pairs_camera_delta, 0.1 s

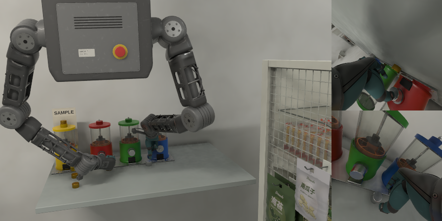R -79 233 1554, 3 98 19, 5 -19 98, 30, tips 15 16 124, 15 77 125, 6 44 74, -10 40 66. L -302 245 1498, -21 -20 96, -90 -35 -26, 27, tips 15 -18 124, 15 -76 126, 7 -44 74, -10 -40 66. Base. Camera 572, -3 -98 -19

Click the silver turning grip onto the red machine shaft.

R: position x=+0 y=+0 z=+0 grip=+1 thumb thumb_x=+0 thumb_y=+0 thumb_z=+0 index index_x=+0 index_y=+0 index_z=+0 middle middle_x=+0 middle_y=+0 middle_z=+0 ring ring_x=+0 ring_y=+0 ring_z=-1 | L: position x=+5 y=+2 z=+2 grip=-1 thumb thumb_x=+0 thumb_y=+1 thumb_z=+0 index index_x=+0 index_y=+0 index_z=+0 middle middle_x=+0 middle_y=+0 middle_z=+0 ring ring_x=+0 ring_y=+0 ring_z=+0 | base forward=+0 left=+0 turn_left=+0.0
